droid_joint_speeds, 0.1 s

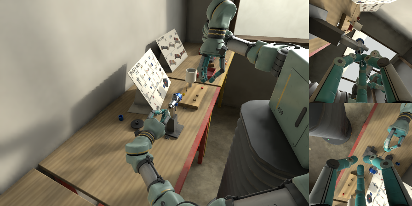R joints 91 51 -48 136 -110 130 -120, 328 -177 323, 10 25 -96, 96 -28 3, 16, tips 0 -16 146, 14 8 147, -14 8 147. L joints 58 16 -71 72 -49 62 -48, 494 -130 167, -24 -97 -1, 84 -21 50, 1, tips 0 9 147, 6 0 144, -9 2 145. Torso joints 406. Base. Camera 384 469 644, 20 -80 -57, -98 -21 -6

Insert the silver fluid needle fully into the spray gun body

[0.01, -0.03, -0.01, 0.00, -0.01, 0.01, 0.02, 0.89, 0.000, 0.000, 0.000, 0.000, 0.000, 0.000, 0.000, 0.000, 0.000, 0.02, 0.29, 0.09, -0.02, 0.02, 0.27, -0.15, 1.00, 0.000, 0.000, 0.000, 0.000, 0.000, 0.000, 0.000, 0.000, 0.000, 0.000, 0.002, 0.007, 0.01]
